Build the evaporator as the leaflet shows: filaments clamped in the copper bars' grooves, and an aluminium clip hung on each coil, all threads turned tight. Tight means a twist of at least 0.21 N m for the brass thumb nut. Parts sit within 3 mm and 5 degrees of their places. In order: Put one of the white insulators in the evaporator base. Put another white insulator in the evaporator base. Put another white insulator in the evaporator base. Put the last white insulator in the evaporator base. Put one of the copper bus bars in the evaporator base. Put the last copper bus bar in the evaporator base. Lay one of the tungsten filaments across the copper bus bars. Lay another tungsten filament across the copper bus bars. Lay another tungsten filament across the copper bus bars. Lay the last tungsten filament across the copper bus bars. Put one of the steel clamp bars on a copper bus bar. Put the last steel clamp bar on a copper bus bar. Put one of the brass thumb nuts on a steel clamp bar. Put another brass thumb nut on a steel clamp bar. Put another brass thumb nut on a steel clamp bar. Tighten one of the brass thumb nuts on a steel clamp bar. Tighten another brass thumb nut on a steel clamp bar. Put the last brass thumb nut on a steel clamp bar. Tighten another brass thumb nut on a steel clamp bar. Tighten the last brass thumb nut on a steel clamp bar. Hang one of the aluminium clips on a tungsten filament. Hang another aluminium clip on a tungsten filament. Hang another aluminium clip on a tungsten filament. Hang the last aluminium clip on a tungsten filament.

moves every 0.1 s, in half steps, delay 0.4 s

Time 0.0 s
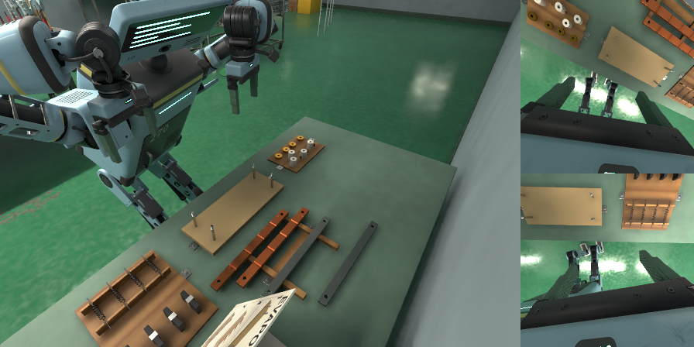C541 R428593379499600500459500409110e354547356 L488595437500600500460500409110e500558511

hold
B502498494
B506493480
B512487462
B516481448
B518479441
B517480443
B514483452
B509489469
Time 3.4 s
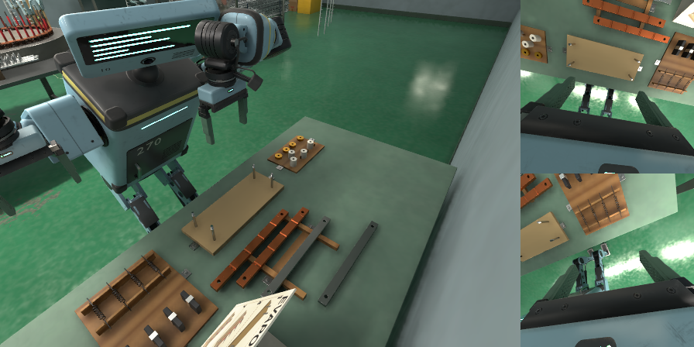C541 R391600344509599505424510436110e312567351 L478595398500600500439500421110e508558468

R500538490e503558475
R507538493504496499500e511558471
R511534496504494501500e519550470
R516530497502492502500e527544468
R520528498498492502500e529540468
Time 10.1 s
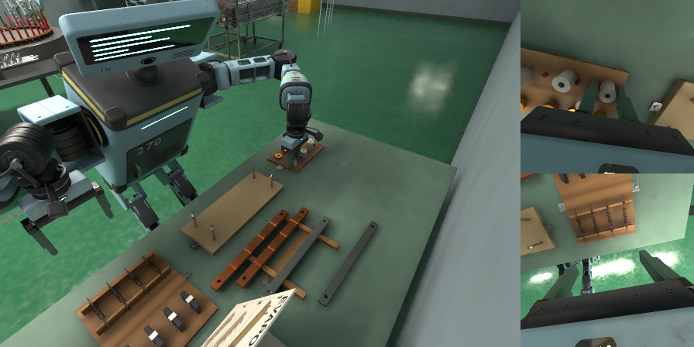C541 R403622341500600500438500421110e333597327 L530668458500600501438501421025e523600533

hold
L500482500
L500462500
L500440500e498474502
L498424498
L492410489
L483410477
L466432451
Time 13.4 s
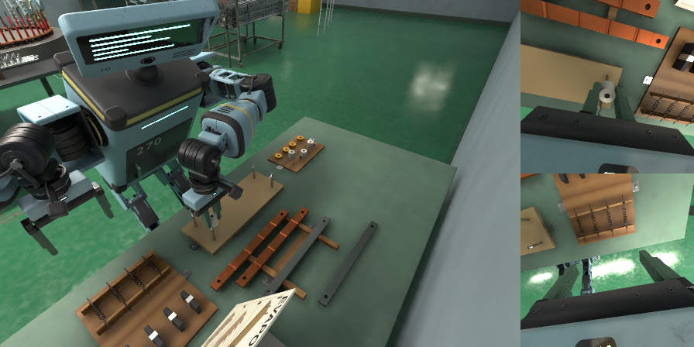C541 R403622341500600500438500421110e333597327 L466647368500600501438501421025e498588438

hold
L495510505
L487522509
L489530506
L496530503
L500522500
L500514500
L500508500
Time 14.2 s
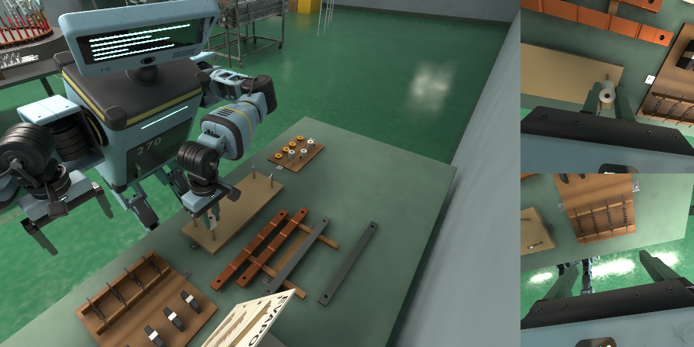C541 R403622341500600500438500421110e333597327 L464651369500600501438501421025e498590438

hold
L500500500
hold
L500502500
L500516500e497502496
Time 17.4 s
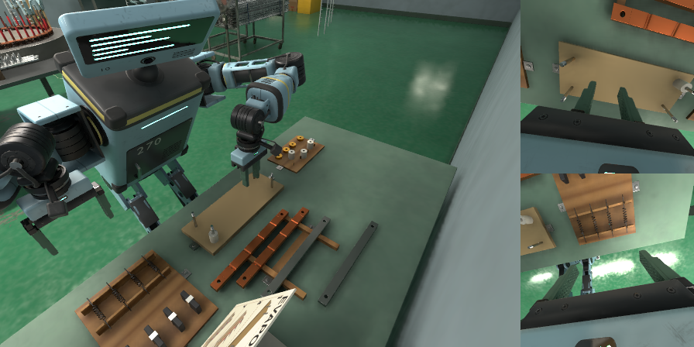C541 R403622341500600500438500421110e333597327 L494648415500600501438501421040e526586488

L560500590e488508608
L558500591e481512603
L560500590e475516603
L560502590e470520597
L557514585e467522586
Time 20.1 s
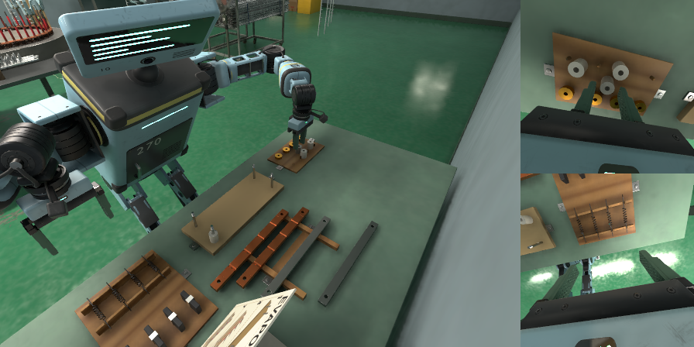C541 R403622341500600500438500421110e333597327 L537665479499600501438500421040e513600551

L500500500
L500500500498500500481
hold
hold
L500500500
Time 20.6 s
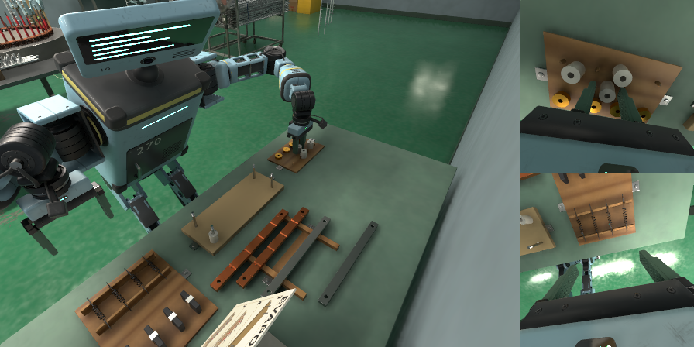C541 R403622341500600500438500421110e333597327 L537668479499600501438501421040e513601551

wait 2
L500482500
L500462500
L500440500
L498426498
Re500502500 L493410493e501476496
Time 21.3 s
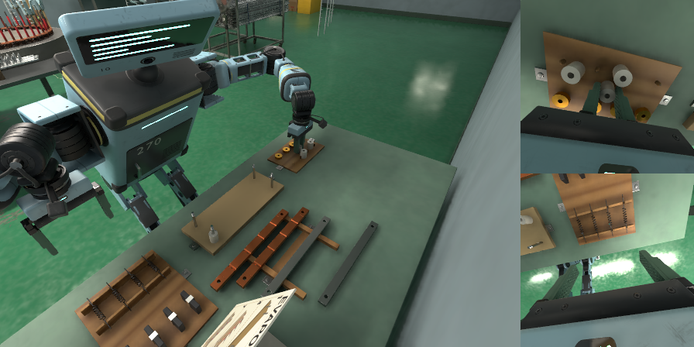C541 R403622341500600500438500421110e333597327 L537669479499600500438500421025e513601551

L484408483e505470485
L464432458
L443462434
L432484421
L428498420500500500500
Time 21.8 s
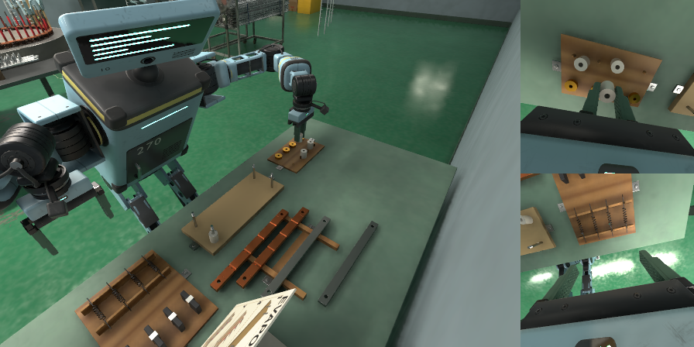C541 R403622341500600500438500421110e333598327 L536649477499600500438500421025e513596551

L427502418e534476420
L428502420e529470415
Re500498500 L428502420
L428502420
L430500420
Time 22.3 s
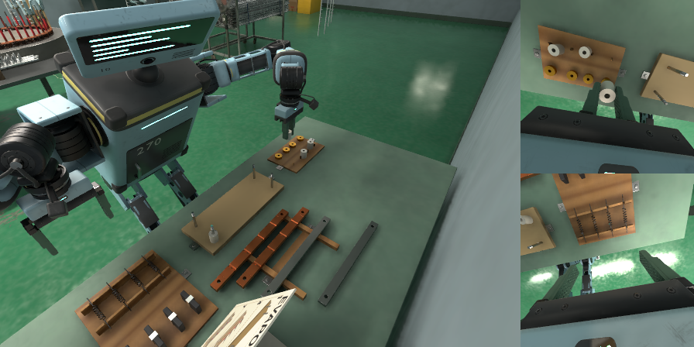C541 R403622341500600500438500421110e333598327 L520642459500600501438501421025e522590534

L430502420
L430500420
L430500420
L427500418
L430500420e478486394
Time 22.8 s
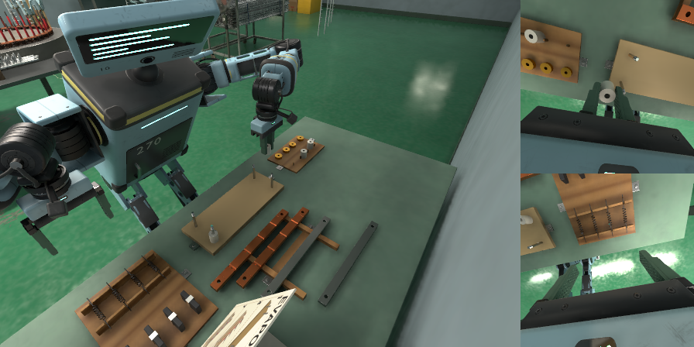C541 R403622341500600500438500421110e333597327 L501642437500600501438501421025e527584507

L430500420e470488396
L427500418e462488397
L427500418
L430500420
L430502422
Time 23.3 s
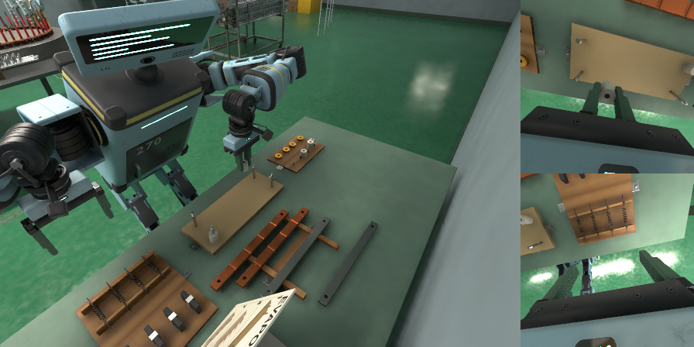C541 R403622341500600500438500421110e333598327 L482642415500600501439501421025e522581477

L430502422
L435502427e439502424
L443506436e443504437
Re496496501 L458516453e457508455
L474524470
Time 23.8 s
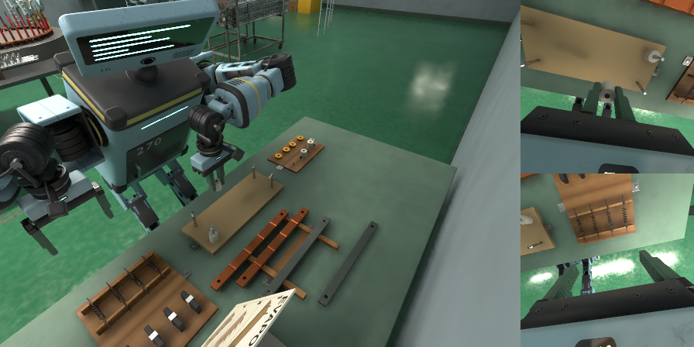C541 R403622341500600500438500421110e333598327 L464642396500600501439501421025e512580456

L489518486
L497510496
L500502500
hold
hold
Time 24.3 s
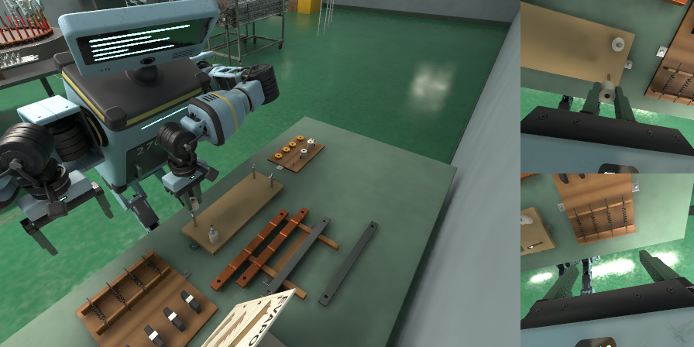C541 R403622341500600500438500421110e333597327 L451646381501600501438501421025e499582441

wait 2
L495512505
L489524508500500502500
L491530508
L496528503
L500522500
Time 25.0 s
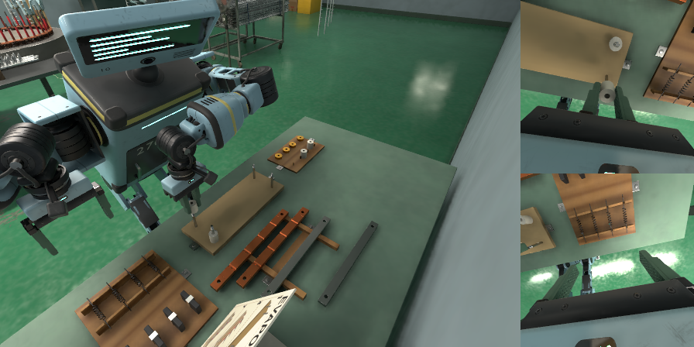C541 R403622341500600500438500421110e333597327 L450648380500600500438501421025e499584440

L500516500
L500508500
hold
hold
L500516500
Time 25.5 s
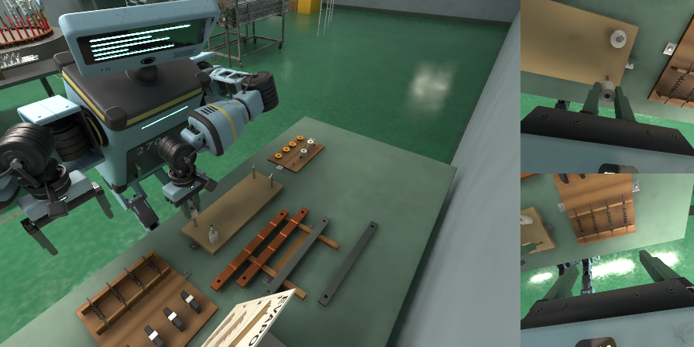C541 R403622341500600500438500421110e333597327 L449654381500600501438500421025e499587439

L500534500
L500544500
L500544500e497516494
L500536500
L500524500500500500515
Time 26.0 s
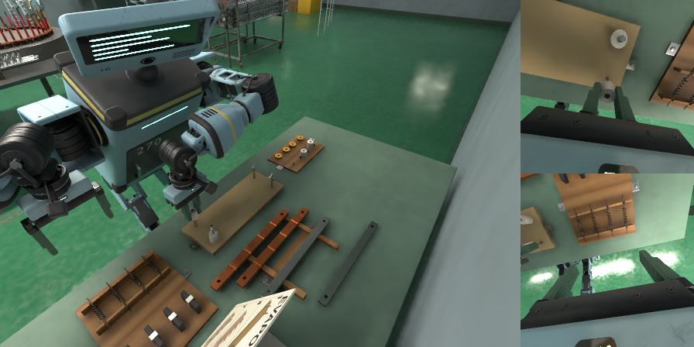C541 R403622341500600500438500421110e333597327 L449657381500600501438500421025e499588439

L500512500
hold
hold
L500496500
L500480500
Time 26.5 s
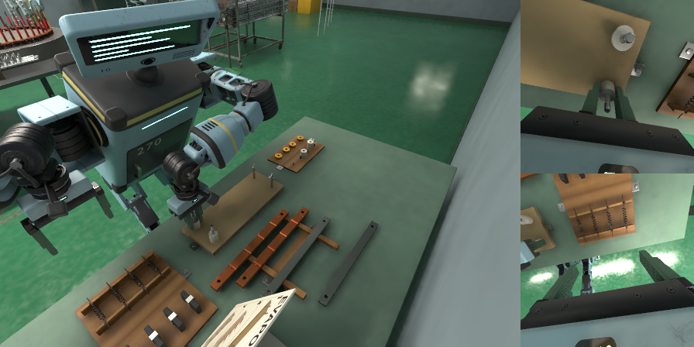C541 R403622341500600500438500421110e333597327 L449666381500600501438500421040e499593438

L500460500
L503432504
L512416510
L535432534500492500500e532454541
L560462558500484500500
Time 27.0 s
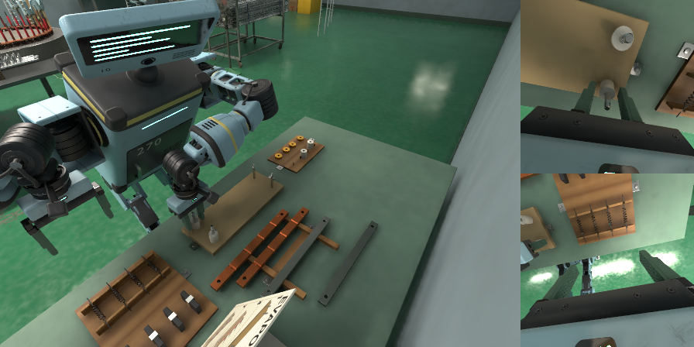C541 R403622341500600500438500421110e333597327 L449662381500600501438500421040e499591438

L575484571500482500500
L579498575500482500500
L579500575502480500500
L577500575502480500500e550490592
L577500575502482500500
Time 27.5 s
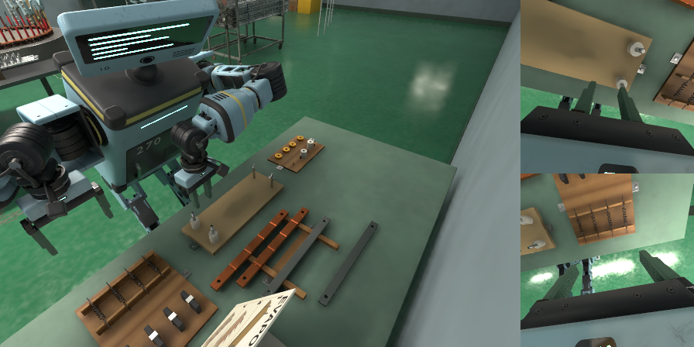C541 R403622341500600500438500421110e332597327 L460648392500600500446500416040e509582451

L577500575500482500500
L577500575500480500500
L577500575502480500500
L579500573502482498500e517502603
L579500573502482498500e509500602
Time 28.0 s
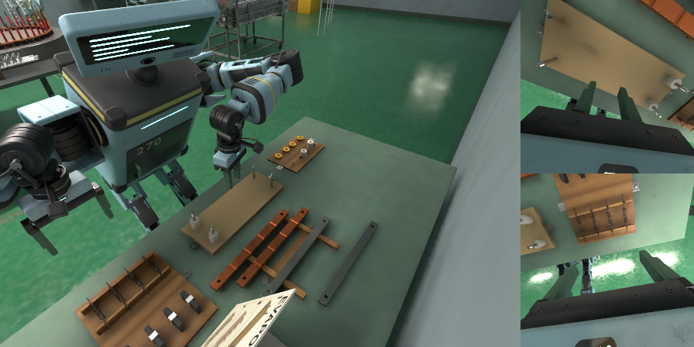C541 R403622341500600500438500421110e333597327 L481648412499600500461500408040e523582477

L577500573502480500500
L579500575500480500500
L577500575500482500500
L577500573502482500500e487512592
L577500573502480500500e482510585
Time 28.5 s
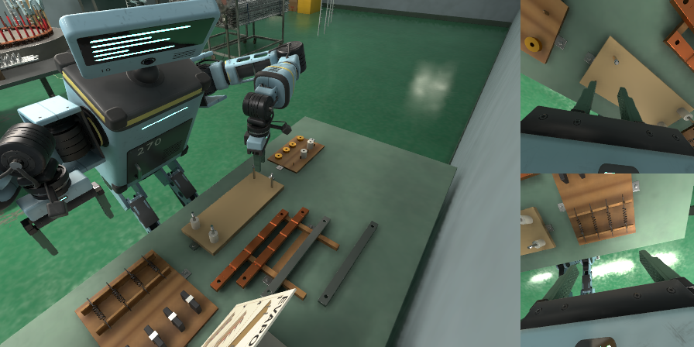C541 R403622341500600500438500421110e333598327 L502648432500600501479500402040e527584505

L577500573500480500500e478516579
L579500575500480500500e477522572
L579504573502480498500e477518561
L574516569502480498500e478518553
L567528563502482500500
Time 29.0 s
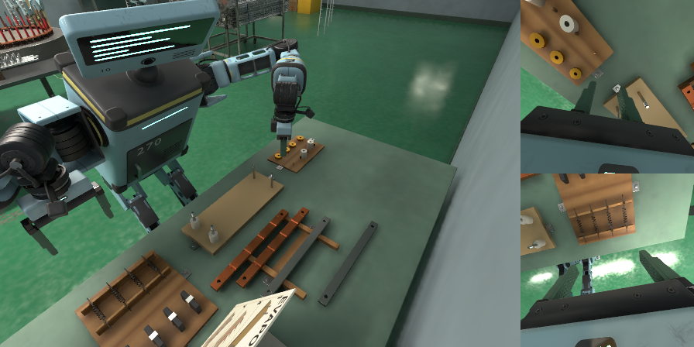C541 R403622341500600500438500421110e333597327 L523648452499600500497500400040e523589530

L545540542
L522542520
L507528507500500498500
L500512502
hold
